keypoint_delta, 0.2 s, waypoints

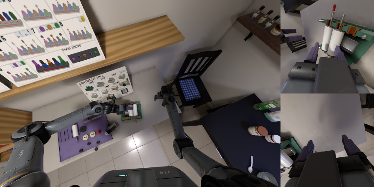R 189 823 265, 0 100 0, 100 0 6, 94. L -99 811 167, 68 72 11, -72 69 -8, 52. Base. Camera 940, 0 93 36, 100 0 0

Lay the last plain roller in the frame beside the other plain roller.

R500500500 L514446462357519534385582568 B500500500
